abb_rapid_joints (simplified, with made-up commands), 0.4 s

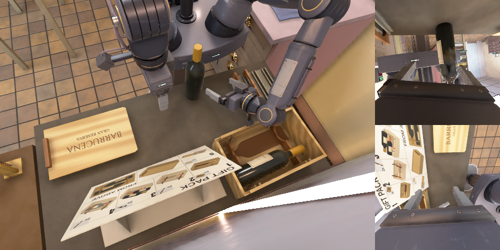R joints -44 13 -45 93 -11 77 88, 423 -250 1156, 0 0 -100, -100 -7 0, 80. L joints -6 67 8 79 13 93 25, 347 1 948, -87 -31 -39, 24 -95 21, 110. Torso joints 569. Base. Camera 721 -296 1625, -36 17 -92, 34 94 4
T_ROB_R: MoveAbsJ [-44.3,13.3,-45.0,93.2,-10.8,77.4,88.5], v10, fine, tool0;
T_ROB_R: g_MoveTo 79.5;
T_ROB_L: MoveAbsJ [-6.0,67.0,8.3,78.8,13.1,92.8,25.1], v10, fine, tool0;
T_ROB_L: g_MoveTo 109.7;
Set_torso [569.1];
Set_base [0.0,0.0,0.0];

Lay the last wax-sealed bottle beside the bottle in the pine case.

T_ROB_L: MoveAbsJ [-4.3,67.8,6.4,82.3,21.9,87.4,34.7], v60, fine, tool0;
Set_base [0.1,0.1,0.0];
